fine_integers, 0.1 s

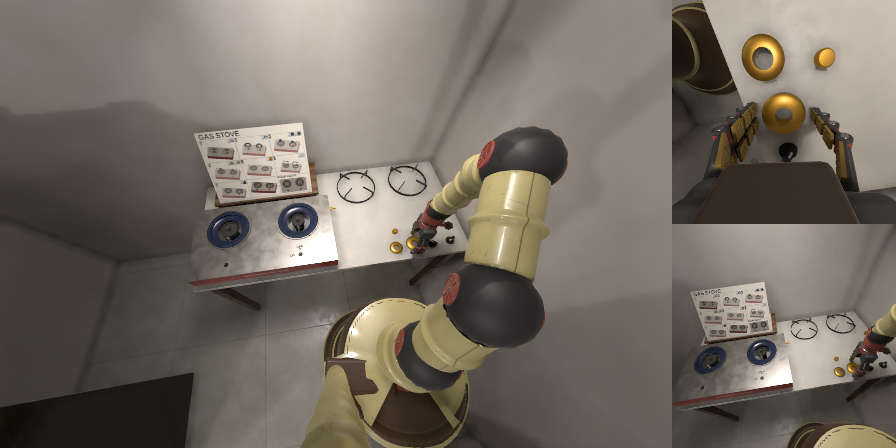R 468 -155 29, 0 -1 -100, 100 -1 0, 85. Base. Camera 43 191 956, 48 1 -88, 3 -100 0
46844,-15481,2913,22240,22077,-26,8550,0,0,0

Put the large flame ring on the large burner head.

46825,-15514,2660,22237,22077,55,4547,-14,23,1
